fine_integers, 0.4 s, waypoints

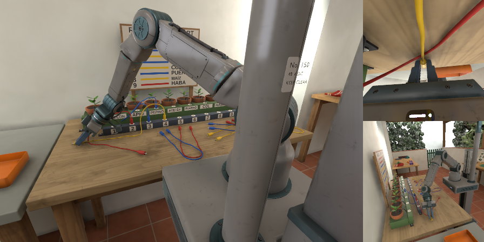R 533 494 16, 3 71 -70, -100 4 0, 13. Base. Camera -228 299 367, 88 -30 -36, -32 -95 1
53286,49353,1556,-17186,17842,7159,1298,0,0,0

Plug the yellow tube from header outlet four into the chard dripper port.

53563,49438,1939,-17210,17889,7089,3,-5,1,-2
